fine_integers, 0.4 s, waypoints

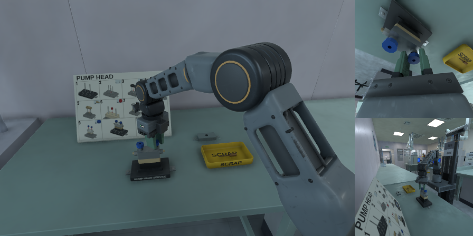R 486 310 131, 0 0 -100, 75 -66 0, 25. Base. Camera -86 253 544, 87 -3 -49, -5 -100 -2
48556,31026,13100,-28585,-12995,-23,2543,0,0,0

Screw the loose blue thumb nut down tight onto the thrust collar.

48553,31048,13006,-26298,-17189,-72,3880,82,1,3
